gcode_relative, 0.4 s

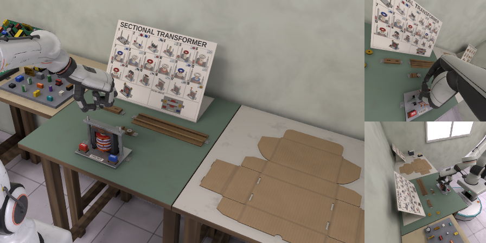R 527 -13 133, 3 -3 -100, 71 -70 4, 0, tips 25 52 155, 26 82 157, 9 62 96, -14 58 85, -31 57 77. Base. Camera -438 -604 899, 77 24 -58, 33 -94 5

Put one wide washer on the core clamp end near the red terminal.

G91 G1 X-32.0 Y14.9 Z2.3 A-0.2 B0.0 C7.3 S0.0
M100 (thumb) 0.0 1.0 -1.0
M100 (index) 0.4 -1.4 -0.6
M100 (middle) 0.0 1.1 -2.1
M100 (ring) -0.9 0.6 -2.4
M100 (little) 0.2 1.0 -2.0
